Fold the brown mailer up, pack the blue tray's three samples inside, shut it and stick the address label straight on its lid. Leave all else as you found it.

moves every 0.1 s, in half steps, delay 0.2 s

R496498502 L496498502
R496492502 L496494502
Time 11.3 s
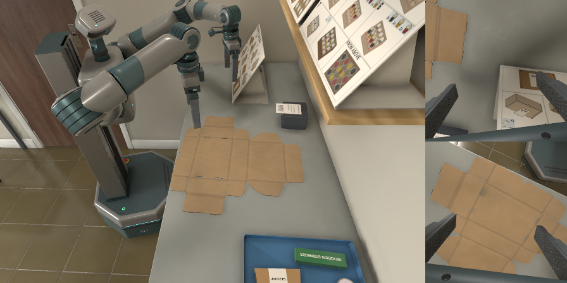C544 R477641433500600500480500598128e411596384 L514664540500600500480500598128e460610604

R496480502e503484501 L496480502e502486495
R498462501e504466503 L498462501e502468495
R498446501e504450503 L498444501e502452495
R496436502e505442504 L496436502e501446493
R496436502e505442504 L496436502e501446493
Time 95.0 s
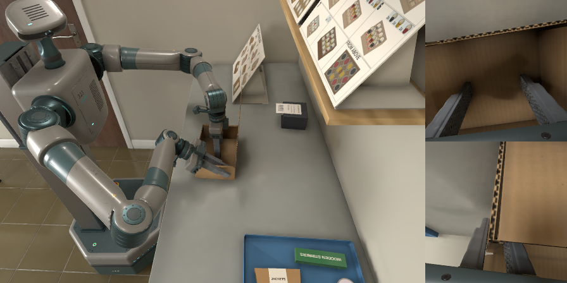C544 R507701417582557492513496599019e438658339 L497710457502600500514500599079e468643537

hold
hold
hold
R499506490
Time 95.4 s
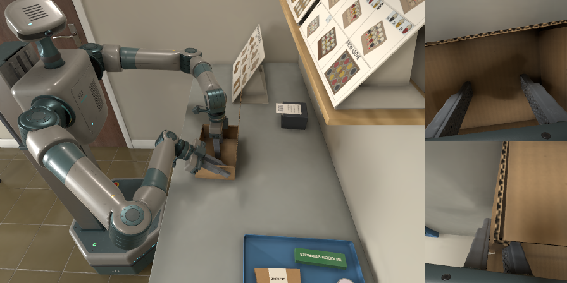C544 R507701417582557492513496599017e438657339 L497710457502600500514500599079e468643537

R499496490
hold
R500496494
hold
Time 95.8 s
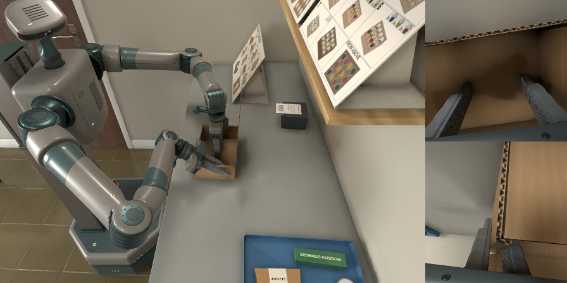C544 R506701416581557490513498599009e438657339 L497710457502600500514500599079e468643537

hold
R500506497
R502516499
R500528500e512482505
R502538499498502504508e521464508
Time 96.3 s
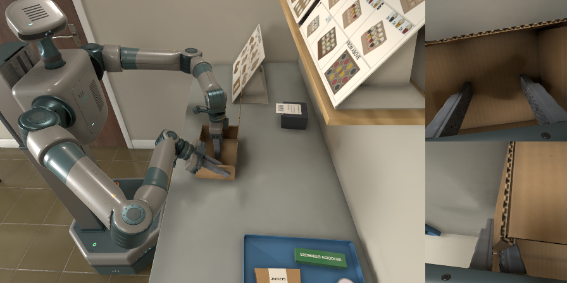C544 R506701416581557490513499599009e438657340 L497710457502600500514500599079e468643537

R500540497e519466510
Re511484506
R502530499e512488511
R502532499e515480511
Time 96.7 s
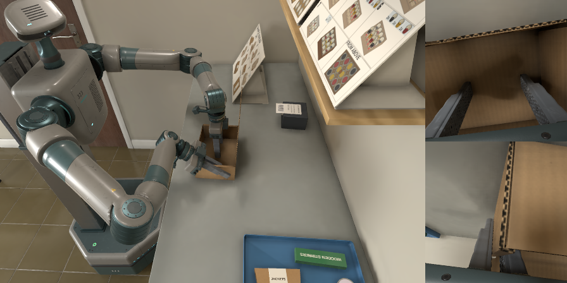C544 R506703416580558490513500599010e441650340 L497710457502600500514500599079e468643537

R502530496e512482508
Re508490506
hold
hold
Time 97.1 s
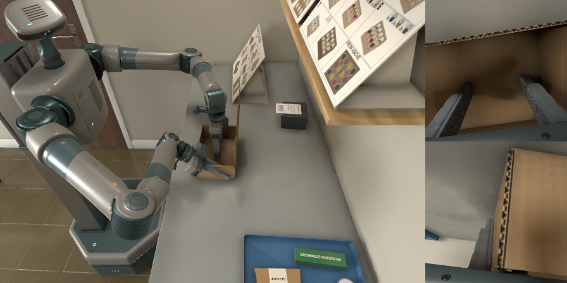C544 R506705416580559490513500599010e443646341 L497710457502600500514500599079e468643537

hold
hold
R503520497497502497529
R503518495492502497500e509504511
R505514490488502495500e516494518
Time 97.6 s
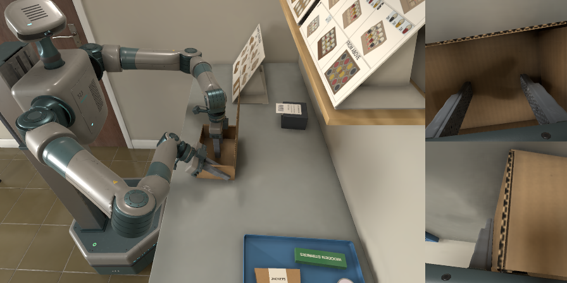C544 R506705416580560490513500599022e443646341 L497710457502600500514500599079e468643537

R506512489482502492500e526482530
R508512488482502492500e528476532
R508514491485502492500e522486526
Re514502519
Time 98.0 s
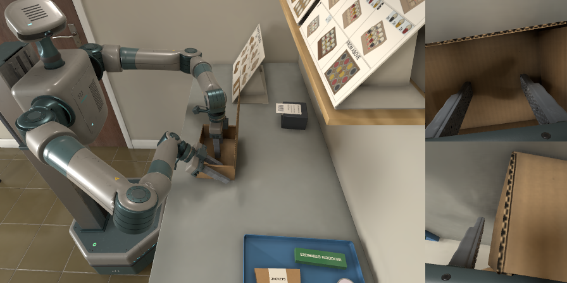C544 R506706415579559487513505599039e446641344 L497710457502600500514500599079e468643537

hold
R506512495496502493500
R504496499502502496500
R498474501511504504518
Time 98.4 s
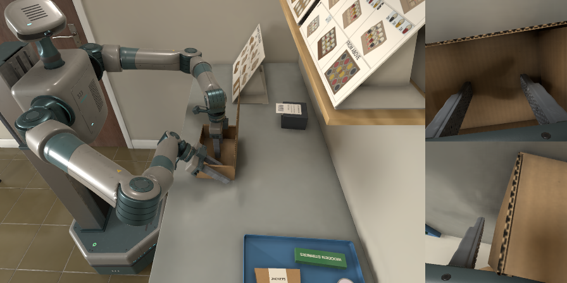C544 R506705415579559485512508599039e447638345 L497710457502600500514500599079e468643537

R481442509517506522500e483474475
R455414518518504545500e481466472
R436404521517502562500e486462481
R432404519516500571500e495444491 Le498512501
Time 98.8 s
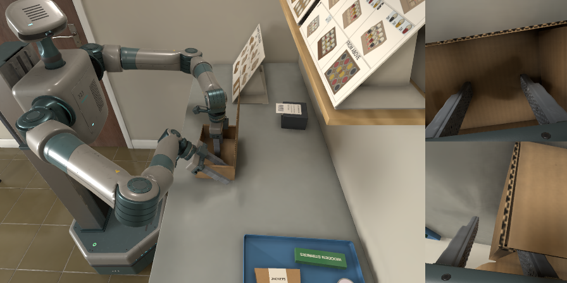C544 R505700416574566487514503599057e445635342 L497710457501600500514500599079e468643537

R441420517514500562500
R461448513509498540500
R481476509504500520500
R493494504
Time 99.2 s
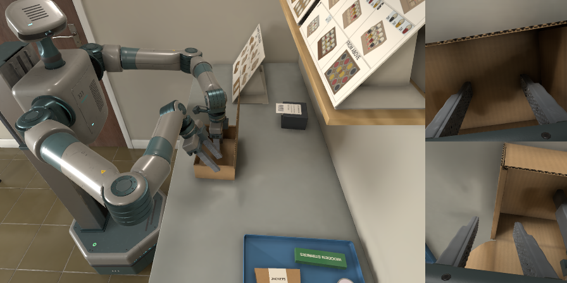C544 R495685418545589493514500599057e444626341 L497710457502600500514500599079e468642537

hold
hold
hold
hold
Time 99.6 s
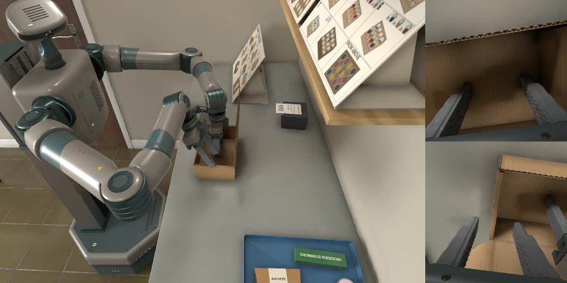C544 R493684419541591494514500599057e444625341 L497710457502600500514500599079e468642537

hold
R500502500
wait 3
R509496465519496515500
R520492429536492529478
R531488399551490540500
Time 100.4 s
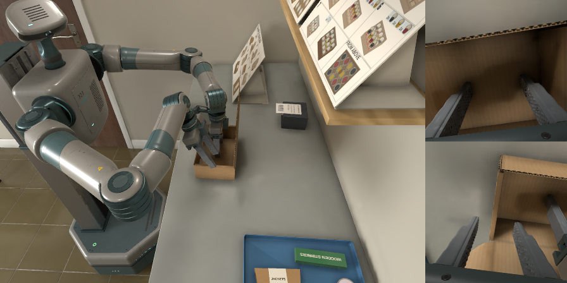C544 R493684419540591494514500599057e443626340 L497710457502600500514500599079e468642537

R535486395555490542476
R547484408550492536500
R562484425541494528486
R582484445526496517500
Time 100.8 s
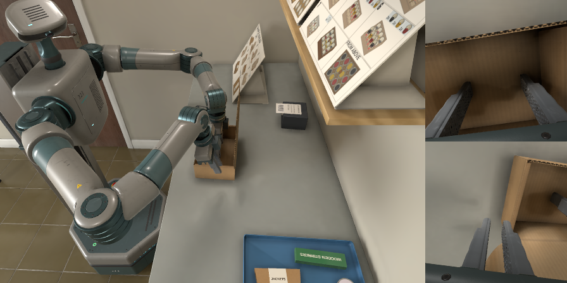C544 R500682401514596525512473596014e430630326 L497710457502600500514500599079e468642538

R593486467514498509500
R579486505505498503500
R550488539
R512490550
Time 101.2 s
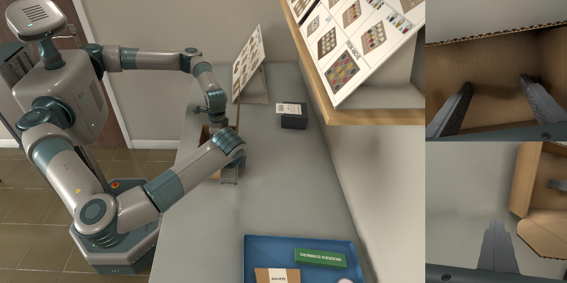C544 R512679394505593537513462592000e436631331 L497710457501600500514500599079e468642538

R481492546
R450494533499502496500e476492476
R428494531498504491500e458492457
R425492544496510480500e451494453
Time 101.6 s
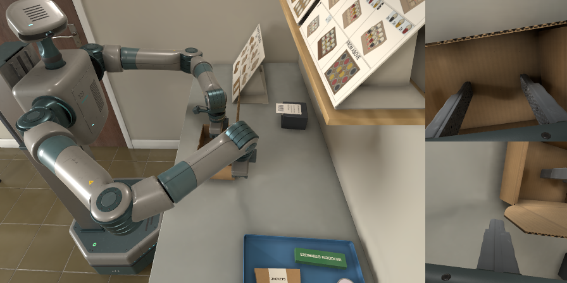C544 R513678402506593537512463592000e437630333 L497710457501600500514500599079e468642538

R432490565494514468500
R457490585494516460500
R482492595494516457500
R513494594496514459500
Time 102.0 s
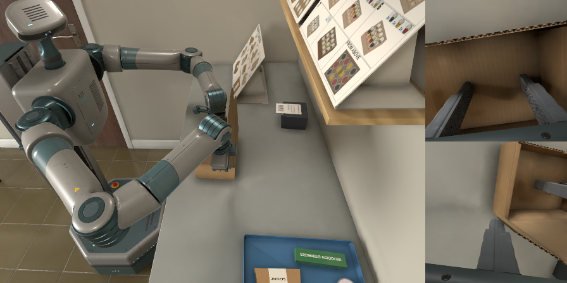C544 R502677408520592533513464592000e430629326 L497710457501600500514500599079e468642538

R535498586497512466500
R552500566499508477500
R560502551
R560506530
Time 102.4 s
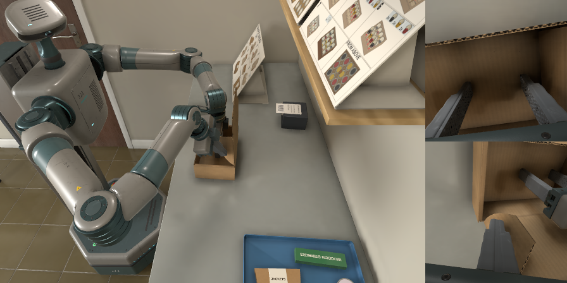C544 R504676423544586528513464592000e436630331 L497710457502600500514500599079e468642538

R551510516
R534508505
R513504502
R473496505
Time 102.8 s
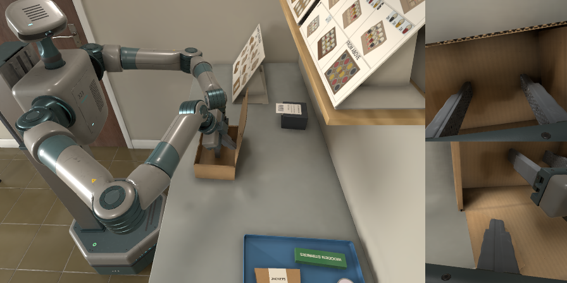C544 R513677428546584528513463592000e441631337 L497710457502600500514500599079e468642537

R433492508e480490477
R390492498501498504500
R368498488501496510500
R378508487492494518500
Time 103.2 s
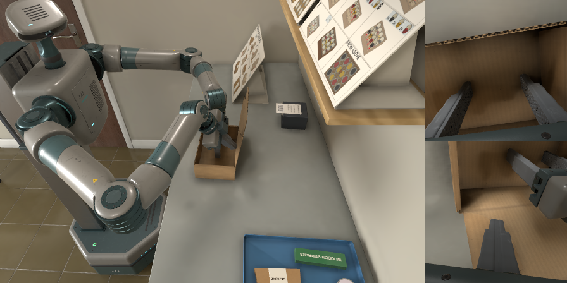C544 R505677429546584528512463592000e438630334 L497710457501600500514500599079e468642538

R404514496483494523500
R444512503482494521500
hold
R491502502
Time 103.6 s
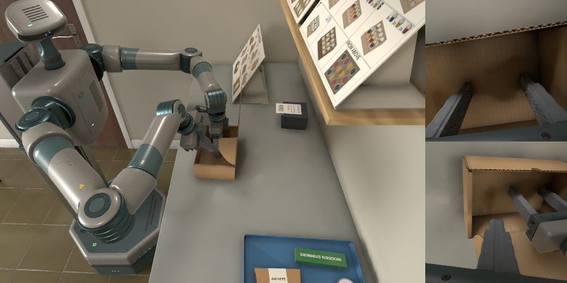C544 R489678427538589525513469594000e436628332 L497710457502600500514500599079e468643538

R497500500498500501500
hold
hold
hold
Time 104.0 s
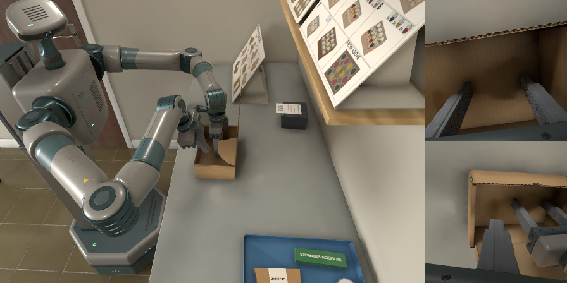C544 R487679427534591522513472595000e437627332 L497710457502600500514500599079e468642538

L496502501
L497476503499500498500
L494430508493500501500
R498498507497500503500 L495384518484500503472
R501506528489498515500 L497366537477500504500
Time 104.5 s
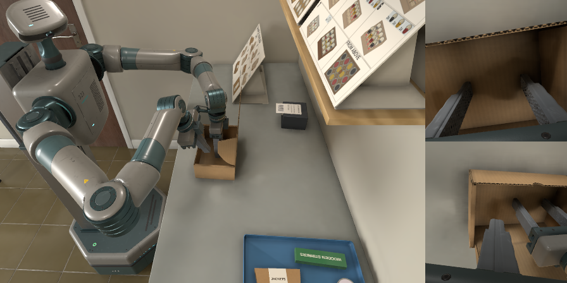C544 R487679427534591522513472595000e437627332 L497708457501600500514500599079e468641539

R506522553478494530529 L505378557476500505460
R510542566472492538500 L520408586476500505474
R511560562472492541540 L533438611475498508474
R510580545475496535529 L550462624474500507500
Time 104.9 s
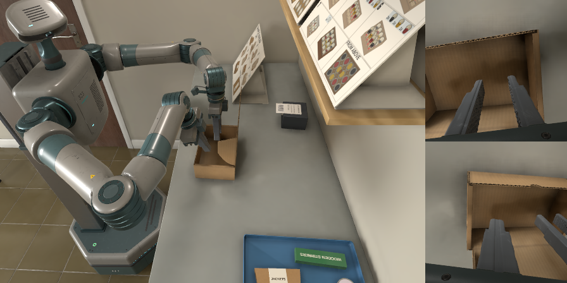C544 R488681432525596515514481597025e447625345 L497687464500599487513513598026e466633553

R507598529481498527526e548534580 L564478625474500507487
R502614514489498518500e528554550 L581492620474500504500
R500616506494498508504 L588498609474500504500
R498596501498500504500 L564502577
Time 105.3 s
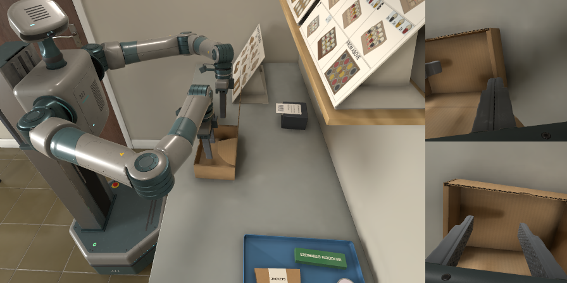C544 R489698440503600501513499599076e456630360 L507681487496595470513530595000e459635572

R498564501 L534502539
R499534498
R497522497
R497524497
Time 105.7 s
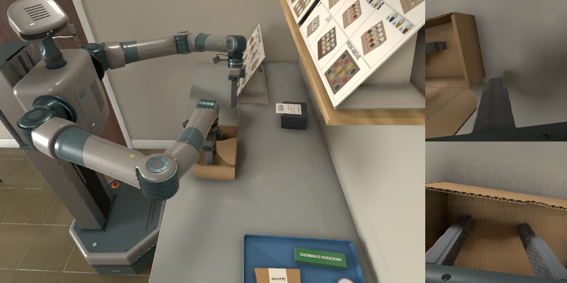C544 R490709440502600500513500599079e456637361 L515681497495593463512538592000e456637577

hold
L502500499
hold
hold
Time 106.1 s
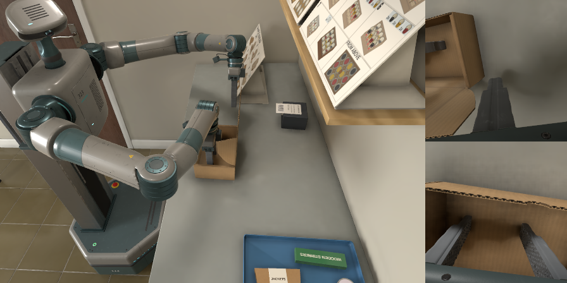C544 R490709440501600500513500599079e456637362 L515681497495593463512537592000e456637576

hold
hold
L500498497
L502498496
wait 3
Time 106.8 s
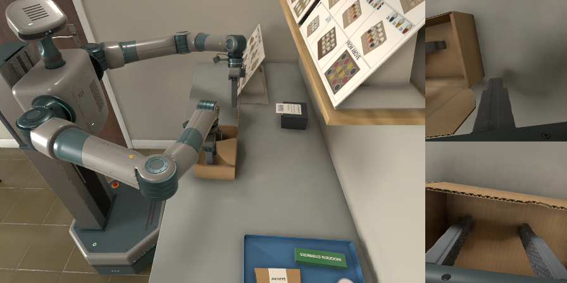C544 R490709440501600500513500599079e456637362 L516681497495593463512537592000e457637576

R497522497499500498500 L550494491500498500500
L591488479
L588486458498498501500
L548486442
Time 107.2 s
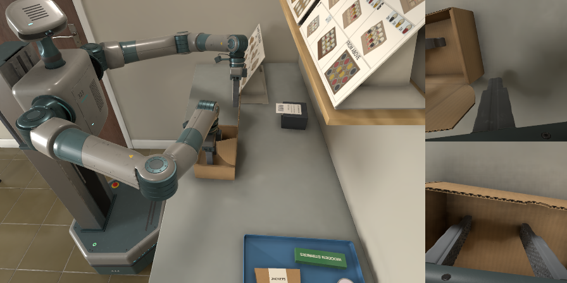C544 R490709440502600500513500599079e456637362 L525680495495593463512538592000e459636571

L499490448
L470492465
L443492486500498494500
L424494495499496490500
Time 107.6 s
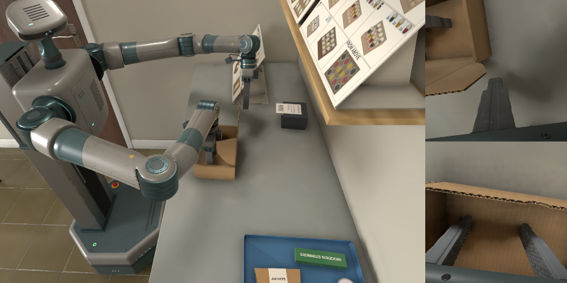C544 R490709440501600500513500599079e457637362 L526678488495593463511538592000e463634562

L416492483497492479500
L418492460495486470500
L432490432493484461500
L453490413490484458500
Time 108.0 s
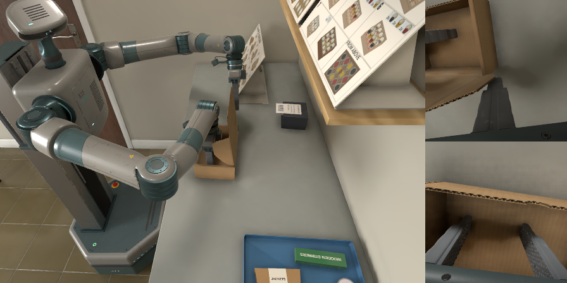C544 R490709440501600500513500599079e456637361 L513677484511592463511536593000e458636574

L482494407491486460500
L506498410492488467500
L528500420494492478500
L541504432
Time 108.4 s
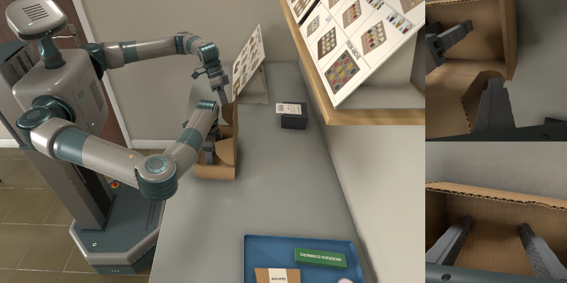C544 R490709440502600500513500599079e456637362 L510677471533586462511536592000e458638573

L547508454
L544510472
L529508485
L512502495
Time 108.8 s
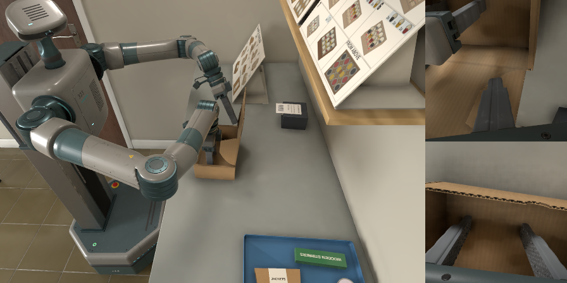C544 R490709440502600500513500599079e456637362 L517677462537584461511537592000e461639565

L474496504
L435492514
L397492537501502504500
L377498554502504509500
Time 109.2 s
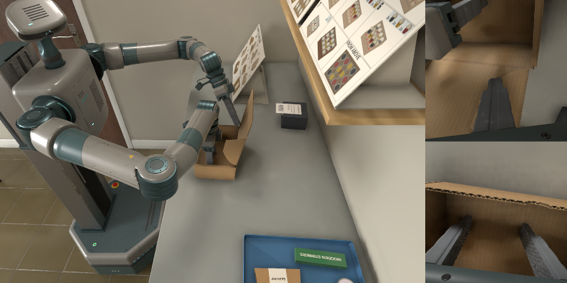C544 R490709440501600500513500599079e456637362 L514677462538584461511537592000e461639566

L385508550513506515500
L408516535523506517500
L445512516523506514500
L473508505
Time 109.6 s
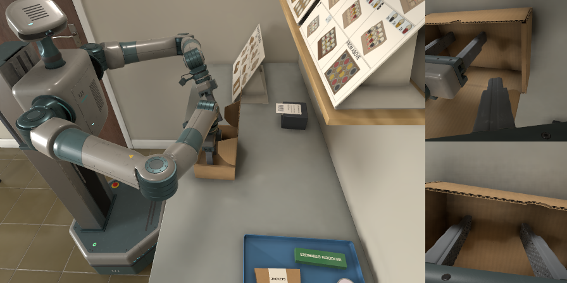C544 R490709440502600500513500599079e456637361 L494678469530589466511532594000e458637573

hold
hold
hold
hold
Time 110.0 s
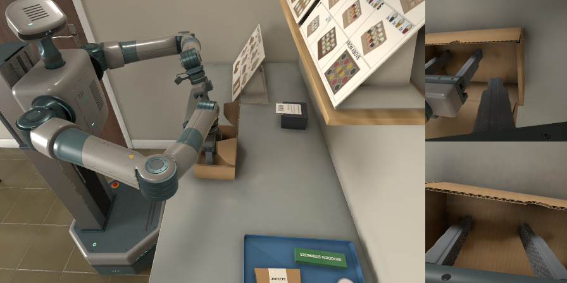C544 R490709440502600500513500599079e456637362 L492679469528591470512528595000e459636571

hold
R497502497 L478496538507498505500
R496476498 L454494575511498509513
R489434496499498498500 L435492608515496514500
R482390495499496498500 L424492614516498515520
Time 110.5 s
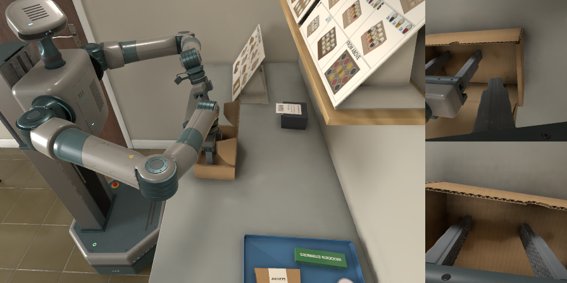C544 R490709440501600500513500599080e457637362 L489679474526593473510526596007e458634574

R471376482500494500500 L420492615516496515500
R461388468500494500500 L420496612519498515513
R450418440501494502500 L422502611517496517500
R439446415500494503503e447470418 L423504610517498517513
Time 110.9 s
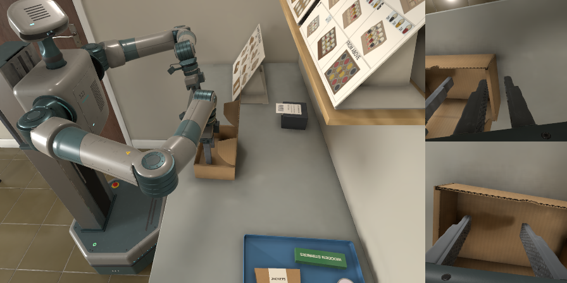C544 R487693438502600500510500599080e455627358 L478678491519596480507519598039e450631587

R425468398500494503500e434484406 L422502611517496517500
R416476395498494501500e425490401 L420502612519496515513
R403482401500494503500e417494402 L419500611519496515500
R394484409500494503500 L422502608517498517513
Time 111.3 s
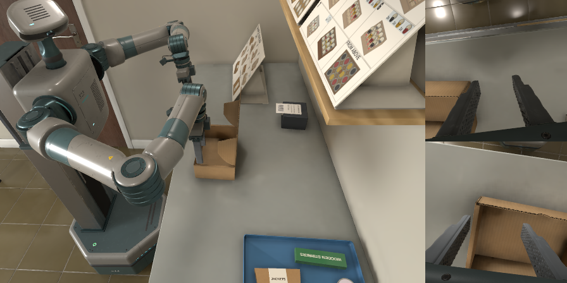C544 R475683422502600500506500600083e445622342 L463678512510599490503510599066e441629599

R385484417500494503500 L434502592515498514500
R385486423500494503500 L450502570511498512506
R401488435500496503503 L470502542
R425492451 L485500519
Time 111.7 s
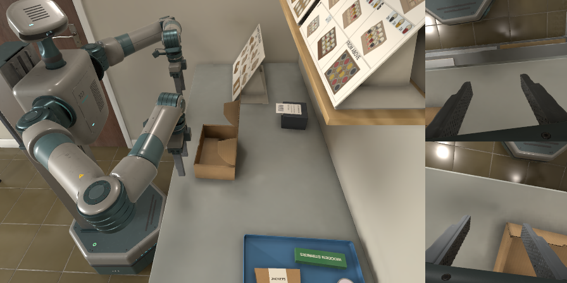C544 R457680406501600500503500600083e430622326 L451679527502600498501502600085e430629609

R455496473500498503500
R480498489
hold
R497498500498500501500
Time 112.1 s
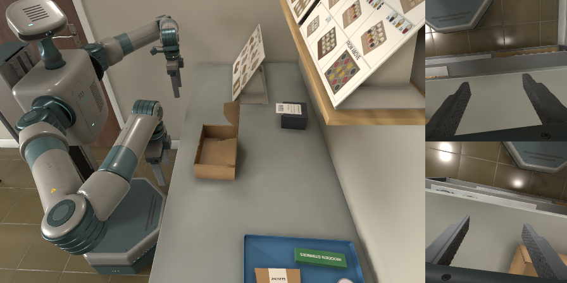C544 R448680400501600500501500600086e421622320 L449679530500600499501501600085e429629610

hold
hold
hold
hold
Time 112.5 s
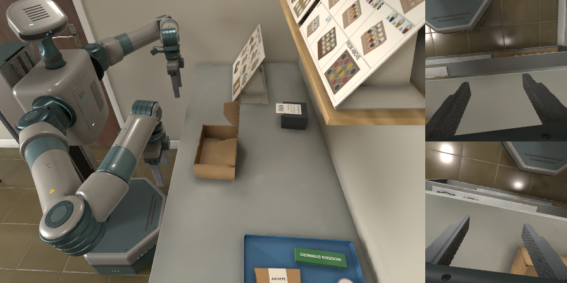C544 R448679400500600500501500600086e422622320 L449679530500600500501500600085e429629610

hold
hold
R497498500 L496500501
hold
hold
L498498501
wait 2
B500497502
B502487510
